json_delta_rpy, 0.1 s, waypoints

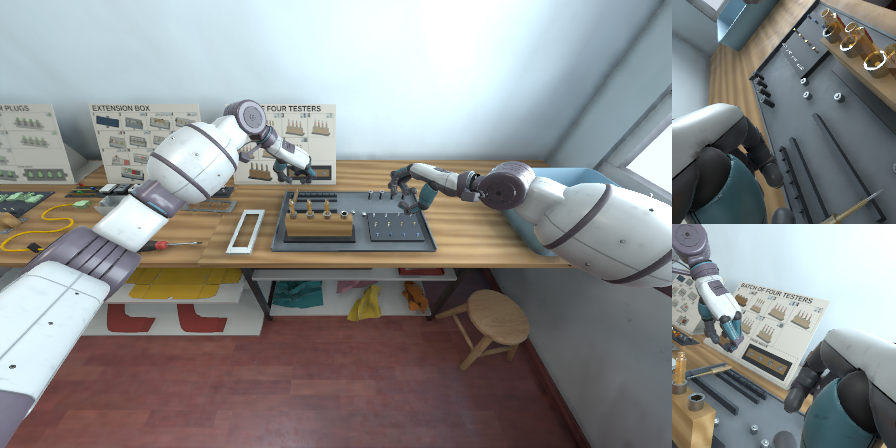R 728 -170 143, 14 52 -84, 84 39 38, 10, tips 24 37 133, 26 80 135, 8 54 93. L 877 136 104, 28 8 -96, -6 100 7, 11, tips 24 -36 133, 26 -81 135, 9 -54 93. Base. Head 0 45. Camera 231 0 545, 71 0 -71, 0 -100 0

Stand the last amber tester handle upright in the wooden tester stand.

{"right": {"position": {"x": 0.2, "y": -0.3, "z": -0.3}, "rotation": {"roll": -0.2, "pitch": 0.2, "yaw": -0.5}, "thumb": {"thumb_x": -0.1, "thumb_y": 0.3, "thumb_z": 0.0}, "index": {"index_x": -0.2, "index_y": 0.1, "index_z": -0.2}, "middle": {"middle_x": -0.1, "middle_y": 0.1, "middle_z": -0.6}}, "left": {"position": {"x": 16.6, "y": 10.8, "z": -38.4}, "rotation": {"roll": -0.5, "pitch": 4.5, "yaw": -1.0}, "grip": 0.10, "thumb": {"thumb_x": 0.0, "thumb_y": 0.2, "thumb_z": 0.7}, "index": {"index_x": 0.7, "index_y": 0.6, "index_z": -0.1}, "middle": {"middle_x": 0.0, "middle_y": 0.0, "middle_z": 0.1}}, "base": {"forward": 0.1, "left": 0.0, "turn_left": 0.0}, "head": {"pan": -0.4, "tilt": 0.0}}
